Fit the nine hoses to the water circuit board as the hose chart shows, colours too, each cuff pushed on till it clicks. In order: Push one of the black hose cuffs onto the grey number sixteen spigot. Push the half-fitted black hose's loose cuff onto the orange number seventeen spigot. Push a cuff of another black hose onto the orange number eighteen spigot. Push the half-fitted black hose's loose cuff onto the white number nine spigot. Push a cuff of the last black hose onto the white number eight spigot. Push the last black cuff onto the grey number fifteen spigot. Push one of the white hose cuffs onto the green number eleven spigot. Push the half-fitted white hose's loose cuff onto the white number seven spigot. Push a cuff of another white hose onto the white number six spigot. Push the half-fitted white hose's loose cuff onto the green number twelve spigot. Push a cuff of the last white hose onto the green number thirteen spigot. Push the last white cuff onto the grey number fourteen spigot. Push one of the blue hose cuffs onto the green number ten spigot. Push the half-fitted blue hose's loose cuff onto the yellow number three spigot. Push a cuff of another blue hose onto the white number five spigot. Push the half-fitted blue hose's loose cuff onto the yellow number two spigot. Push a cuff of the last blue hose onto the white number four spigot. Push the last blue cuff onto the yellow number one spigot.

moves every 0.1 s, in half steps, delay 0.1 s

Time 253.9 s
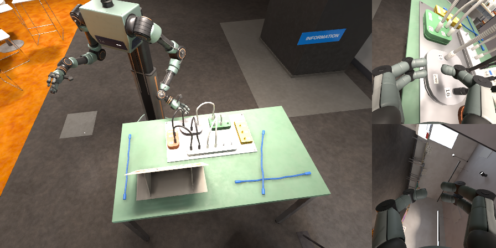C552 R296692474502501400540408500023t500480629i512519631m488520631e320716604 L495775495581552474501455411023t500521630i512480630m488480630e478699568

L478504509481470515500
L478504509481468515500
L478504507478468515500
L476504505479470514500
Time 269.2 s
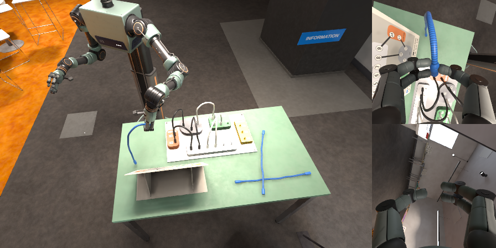C552 R296692474502501400540408500023t500480629i512519631m488520631e320716604 L441708415465594504474486595010t500515630i512488631m488488632e483678485

hold
hold
hold
hold
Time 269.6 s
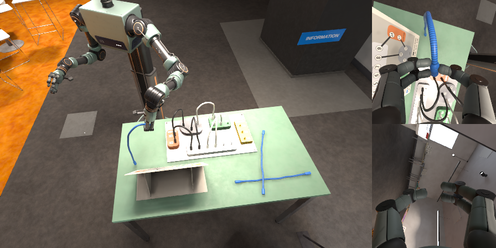C552 R296692474502501400540408500023t500480629i512519631m488520631e320716604 L441708415465594504474486595010t500515630i512488631m488488632e483678485

hold
hold
hold
hold
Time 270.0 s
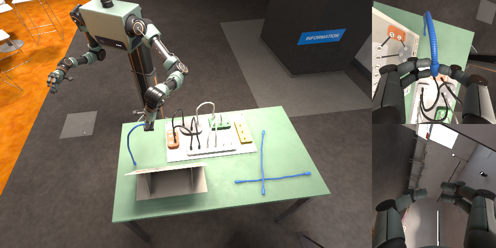C552 R296692474502501400540408500023t500480629i512519631m488520631e320716604 L441708415465594504474486595010t500515630i512488631m488488632e483678485

hold
hold
hold
hold
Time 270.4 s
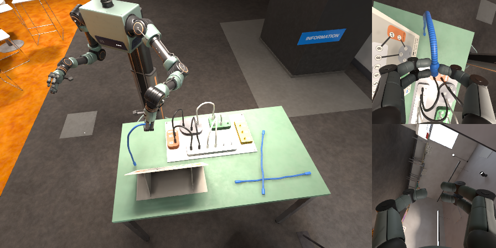C552 R296692474502501400540408500023t500480629i512519631m488520631e320716604 L441708415465594504474486595010t500515630i512488631m488488632e483678485

hold
hold
hold
hold
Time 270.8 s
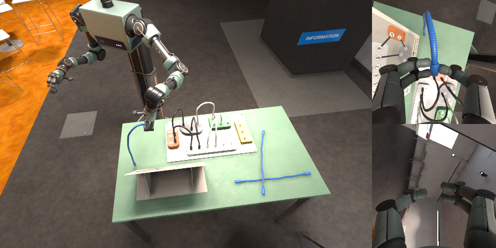C552 R296692474502501400540408500023t500480629i512519631m488520631e320716604 L441708415465594504474486595010t500515630i512488631m488488632e483678485

hold
B498503500
B495508499
B491515499
B487520499
